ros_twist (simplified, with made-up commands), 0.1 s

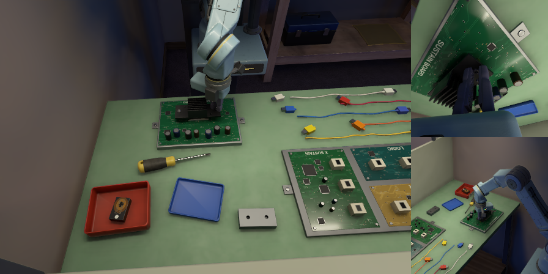R 548 -32 53, 0 1 -100, 56 83 1, 9. Camera 1055 -79 570, -61 1 -79, 5 100 -3

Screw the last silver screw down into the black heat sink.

twist: {linear: {x: 0.008, y: -0.003, z: 0.000}, angular: {x: -0.05, y: -0.01, z: -2.08}}
gripper: {position: 0.000}
